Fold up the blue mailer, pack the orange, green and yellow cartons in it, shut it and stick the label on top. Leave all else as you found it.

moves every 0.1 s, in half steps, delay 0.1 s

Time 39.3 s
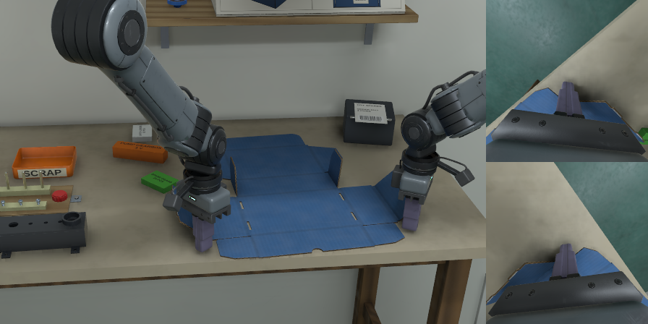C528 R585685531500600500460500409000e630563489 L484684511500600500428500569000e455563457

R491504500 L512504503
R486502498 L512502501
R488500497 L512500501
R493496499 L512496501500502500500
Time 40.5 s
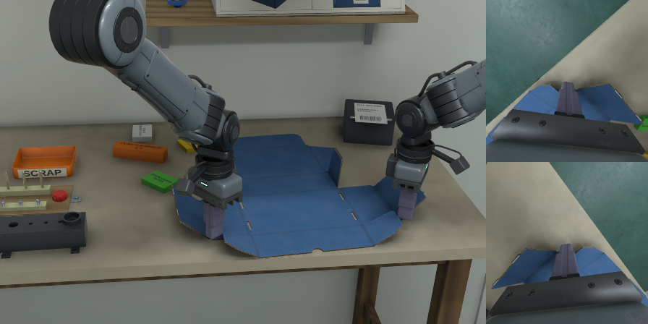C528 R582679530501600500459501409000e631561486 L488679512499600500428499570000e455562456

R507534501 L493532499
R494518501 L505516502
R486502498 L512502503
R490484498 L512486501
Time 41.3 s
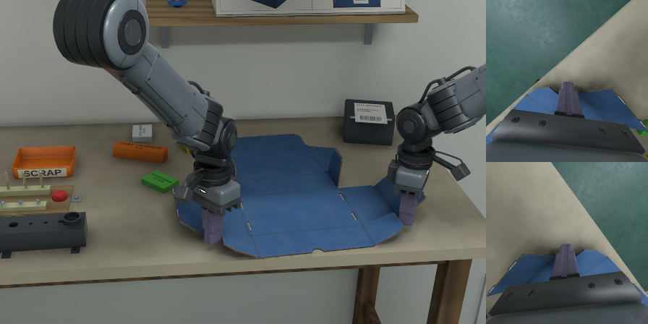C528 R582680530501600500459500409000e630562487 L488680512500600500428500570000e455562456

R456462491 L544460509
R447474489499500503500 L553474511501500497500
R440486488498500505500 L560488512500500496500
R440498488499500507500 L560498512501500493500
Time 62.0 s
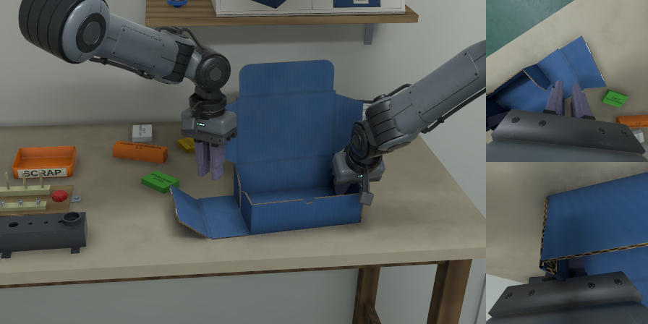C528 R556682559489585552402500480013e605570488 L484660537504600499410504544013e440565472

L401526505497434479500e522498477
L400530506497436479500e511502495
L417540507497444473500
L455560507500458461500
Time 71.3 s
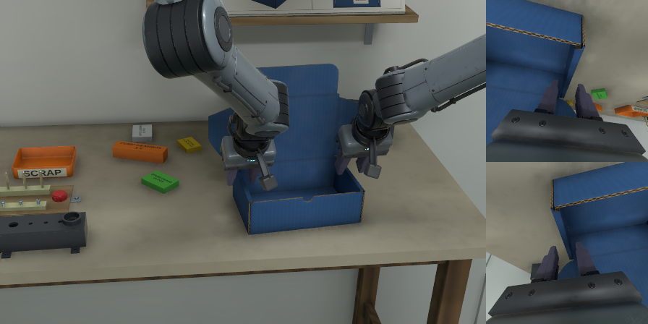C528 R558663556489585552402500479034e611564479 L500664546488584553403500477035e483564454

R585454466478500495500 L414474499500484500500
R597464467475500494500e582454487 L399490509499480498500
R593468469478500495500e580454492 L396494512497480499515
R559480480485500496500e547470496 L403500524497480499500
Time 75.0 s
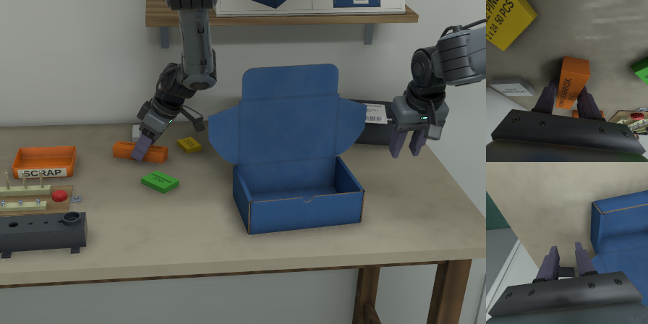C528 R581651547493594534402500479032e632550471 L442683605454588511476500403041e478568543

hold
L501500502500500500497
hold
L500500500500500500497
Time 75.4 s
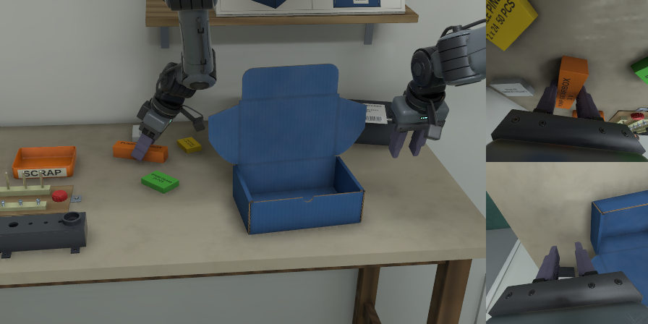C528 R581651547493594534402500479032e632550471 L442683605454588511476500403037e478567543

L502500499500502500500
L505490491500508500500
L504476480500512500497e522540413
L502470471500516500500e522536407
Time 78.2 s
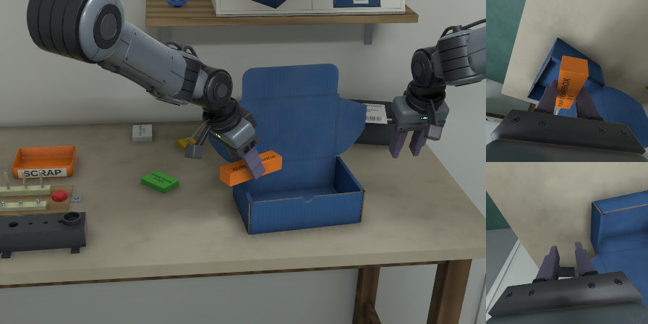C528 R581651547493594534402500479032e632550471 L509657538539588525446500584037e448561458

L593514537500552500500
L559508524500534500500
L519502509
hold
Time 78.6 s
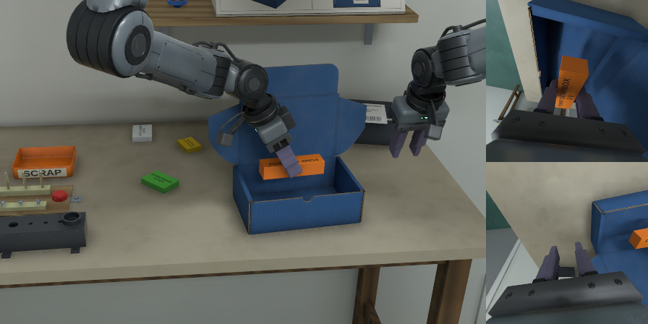C528 R581651548493594534402501479032e632550471 L527659545546588511479499598037e455572476

L499500498
L501500502
hold
hold
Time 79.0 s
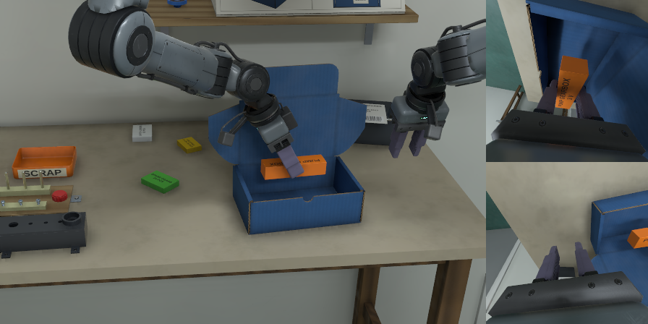C528 R581651547493594534402500479032e632550471 L527660545546588510479500598037e455572476

hold
hold
L500518500
L502540499
L503556501
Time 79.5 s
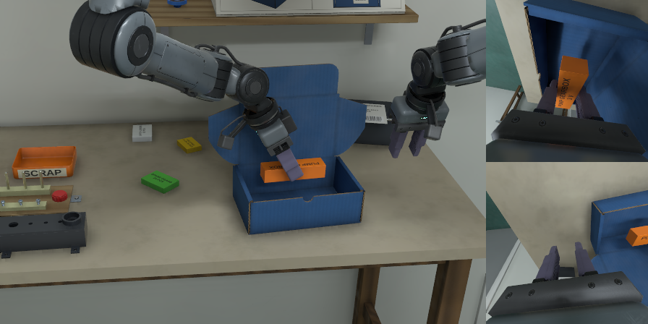C528 R581651547493594534402500479032e632550471 L527663545546588510479500598037e455572477

L501564502
L498568501
L500564500500500500506
L502546499
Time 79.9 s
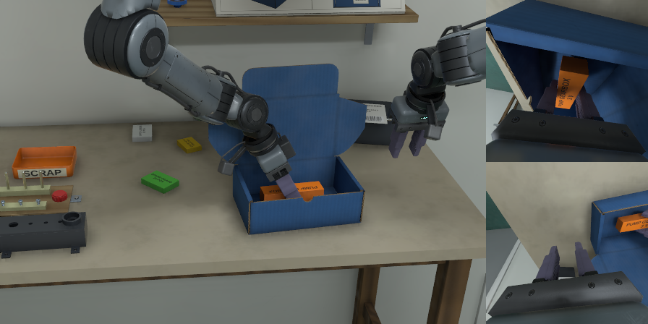C528 R581651547493594534402500479032e632550471 L527677545546588510479500598037e459574482

L498530501
L497514499
hold
hold
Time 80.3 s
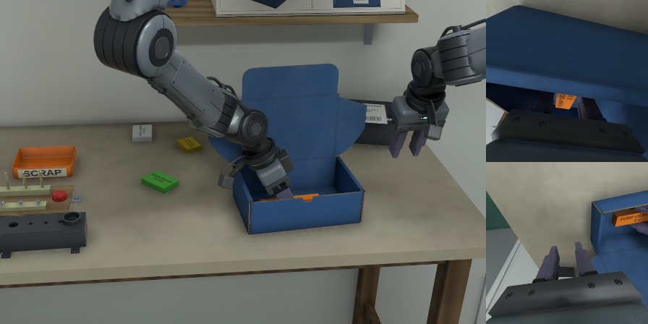C528 R581651547493594534402500479032e632550471 L527682545546588510479500598043e461576486

hold
L500500500
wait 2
L500462500e494494476
L500422500
L495406498
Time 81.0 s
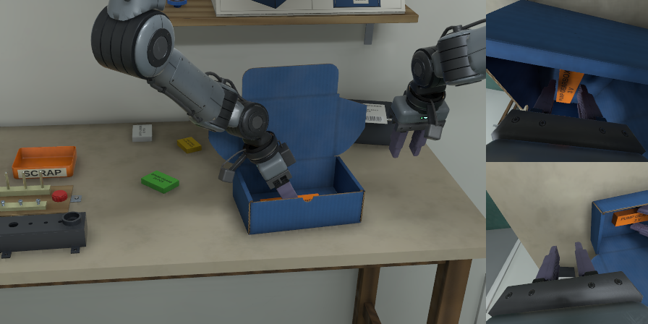C528 R581651547493594534402500479032e632550471 L528677545546588510479500598043e461575484

L487406495498496501500
L458428484495488504500
L424458468495480509540
L406484466493474510540
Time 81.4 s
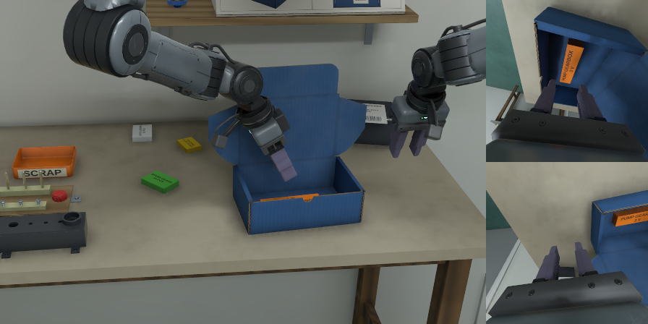C528 R581651547493594534402500479032e632550471 L521659542543590511473501596043e454571474

L400498473493472510540
L398508487494474511539e470472467
L397514496494476511500e478480481
L401520514493476510500
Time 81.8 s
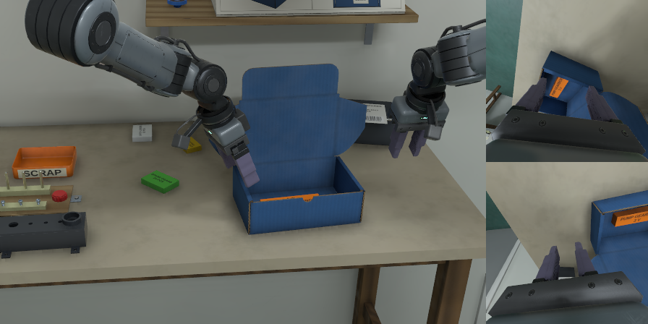C528 R581651547493594534402500479032e633550471 L499659538533593515454502589084e445563464

L404524530493476510500
L410528549493478510500
L420528560495480509500
L429530567495480509500
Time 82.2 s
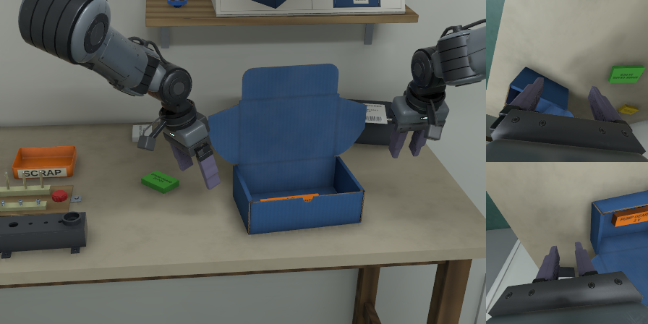C528 R581651547493594534402500479032e632550471 L478665546524596515439503579087e442563467

L434532567495480509500
L441532568494482507500
L446534570494482507500
L450536573497482508500
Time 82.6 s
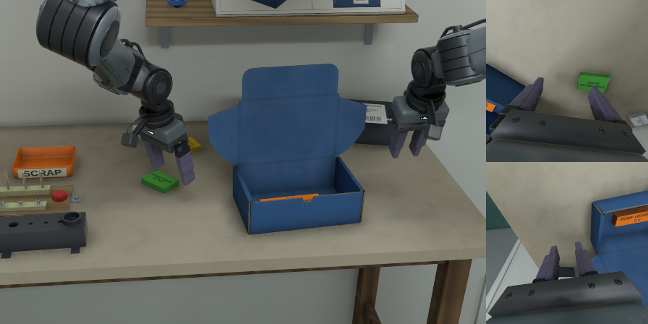C528 R581651547493594534402500479032e632550471 L464672561516598514428502570087e443569480

L455534566497484508500
L473520538
L491504513
L499500498
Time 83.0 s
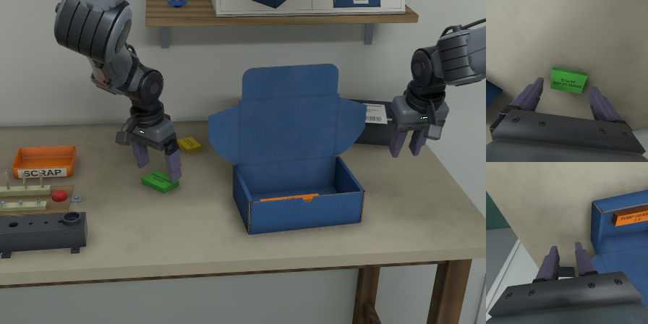C528 R581651547493594534402500479032e632550471 L457678572511598514422500563087e445572493

hold
L500504500500500500497
L498518501
L499532503
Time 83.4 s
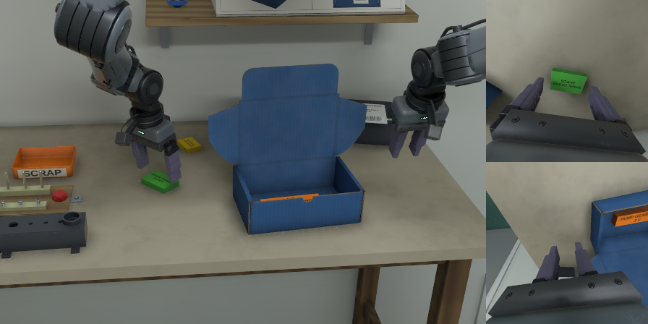C528 R581651547493594534402500479032e632550471 L457678572511598514422500563087e445572494

L502532504
L502524504500500500497
L501512502
L499504503501500502497
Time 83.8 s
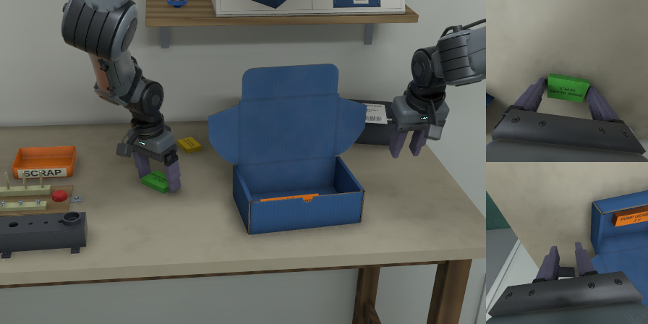C528 R581651547493594534402500479032e632550471 L457685573511598513422500563082e447573498

hold
L501500497500500500497
hold
L500500500500500500497
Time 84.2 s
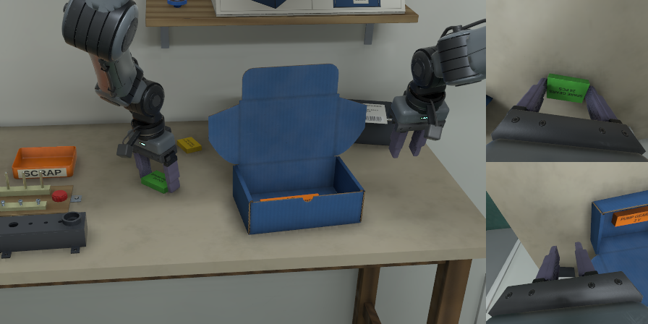C528 R581651547493594534402500479032e632550471 L457685573511598514422500563076e447573498

hold
L500500500500500500497
hold
L501496497500498500497
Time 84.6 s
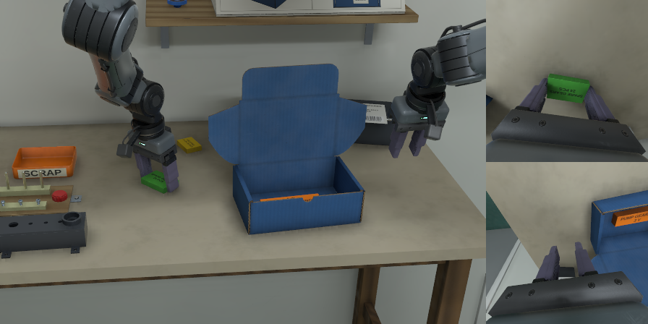C528 R581651547493594534402500479032e632550471 L457685573511598514422500563070e447573498

L508476483500494500500
L515456465500490500497
L524452441500482500500
L533454428500476500500
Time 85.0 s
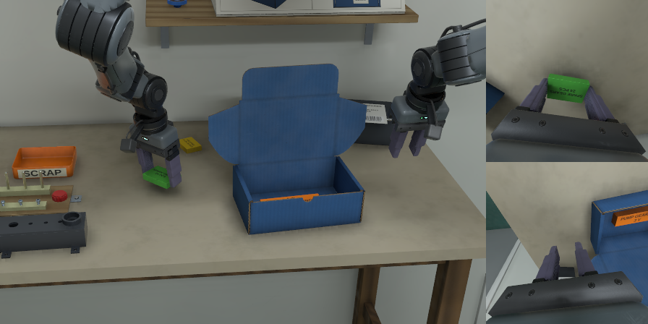C528 R581651547493594534402500479032e632550471 L459678567510598514419500558069e446572491

L543454421500476500497
L549454425500474500500e523476406
L558456434500472500500
L571458444500470500500
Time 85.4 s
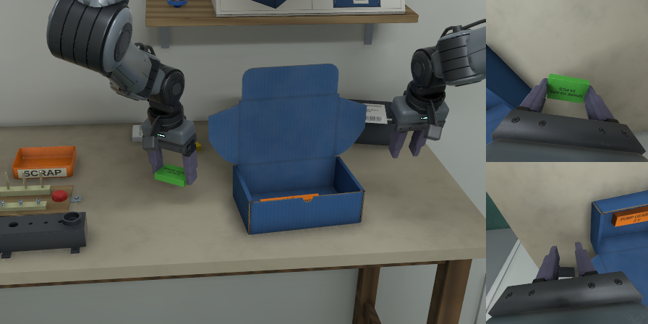C528 R581651547493594534402500479032e632550471 L469668551507598516409500542069e449568470

L580460457500472500500
L584466468500472500500
L591472487500474500500
L596478503500476500500
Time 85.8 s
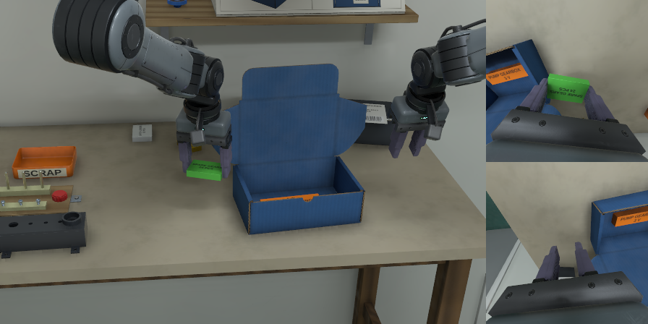C528 R581651547493594534402500479032e632550471 L486660542504598517402500521069e454564459

L598482517500476500500
L597488520500476500500
L596494523500478500500
L594502523500478500500
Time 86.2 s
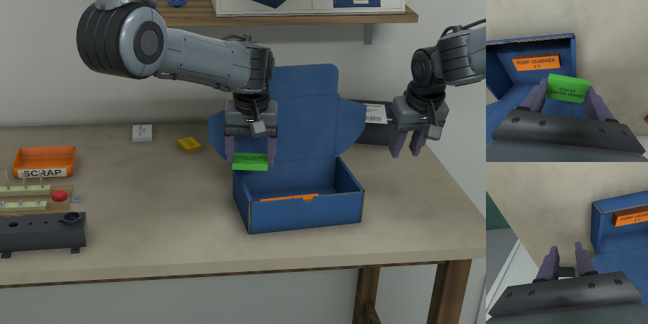C528 R581651547493594534402500479032e632550471 L508657545501598517400500503069e460569466

L595510525500478500500
L595516525500478500500
L593518526500478500500
L588516524500480500500
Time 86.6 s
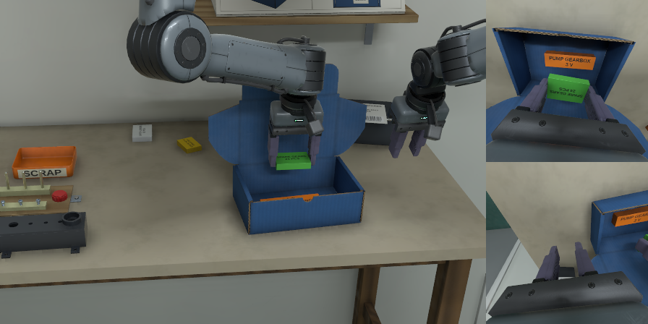C528 R581651547493594534402500479032e632550471 L529659551498598517401500487069e474576479

L555508515500488500500
L518502505
hold
hold
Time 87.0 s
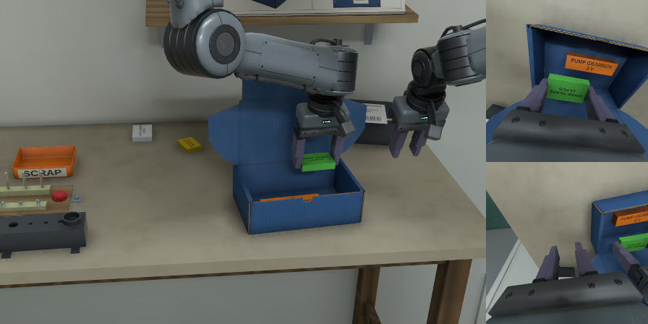C528 R581651547493594534402500479032e632550471 L538661554496598517402500479069e486577486

L497512517
L492526532
L492542532
L494558520
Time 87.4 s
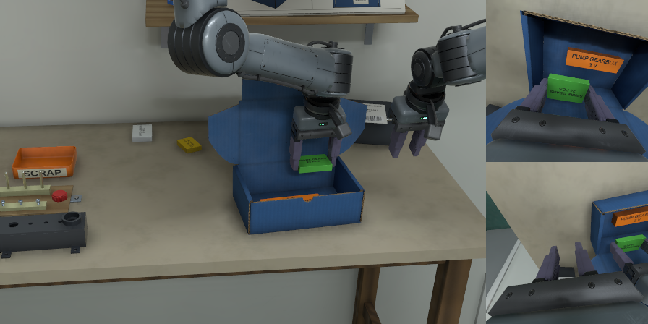C528 R581651547493594534402500479032e632550471 L538665558496598517402500479069e488577488

L496572511
L500576504500500500510
L502560499
L501538497
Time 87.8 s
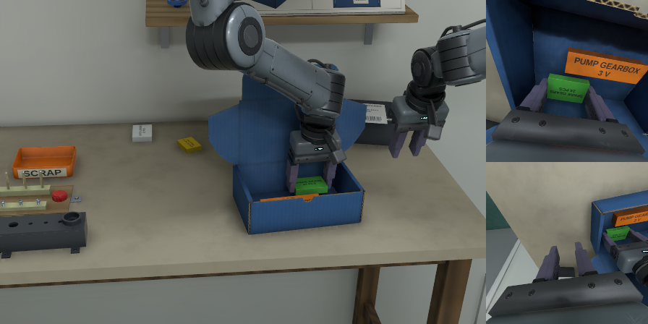C528 R581651547493594534402500479032e632550471 L537680560496599517402500479069e494576493

L499518498
hold
hold
hold
L498500501
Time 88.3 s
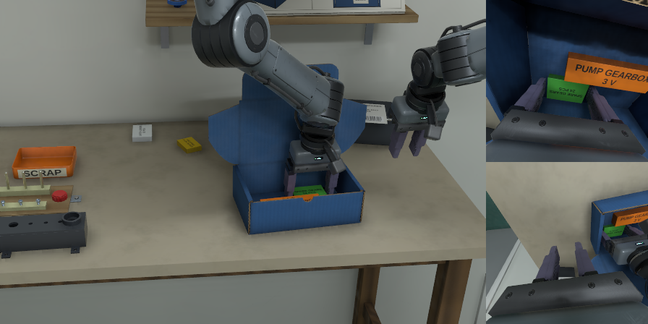C528 R581651547493594534402500479032e632550471 L537684560496599517402500479079e496576495

hold
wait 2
R500490500 L501468497
R500480500 L502434495
R499474498 L504420480e465502461
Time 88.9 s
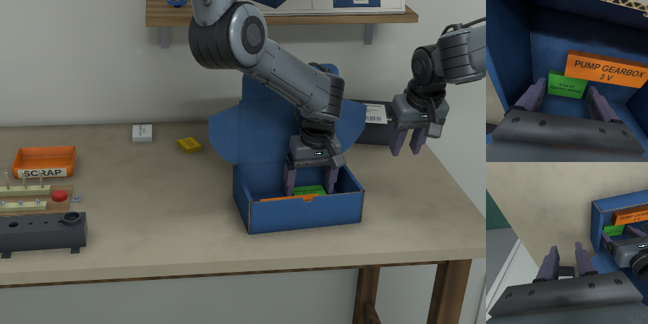C528 R581649547493594534402500479032e633549471 L537679560496598517402500479079e495576494

R500474500 L507418471
R500476500 L508416468
R500476500 L507412473
R500476500 L503410483
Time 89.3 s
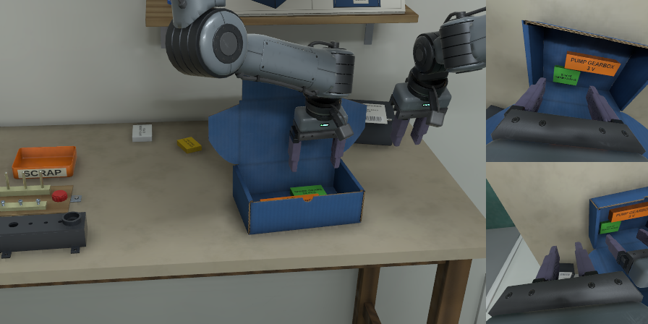C528 R581644547493594534402500479032e634547470 L538661554497598517402500479079e487576486

R500476500 L501416493
R501486502 L502448499
hold
hold
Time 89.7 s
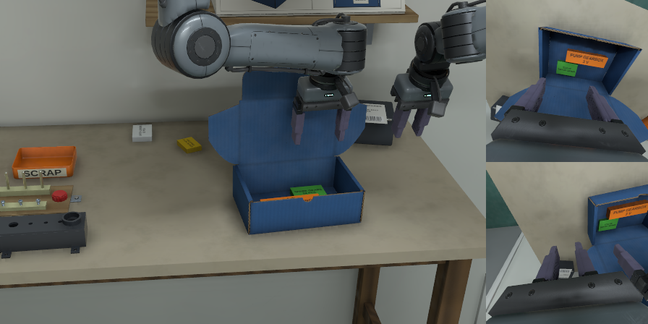C528 R581640547493594534402500479032e635545469 L539647552497598517402500479079e481578491

hold
hold
R500510500e502510499 L500510500e498510501
R500528500e502526499 L500528500e498528501
R500540500e500540500 L497542499e499540498
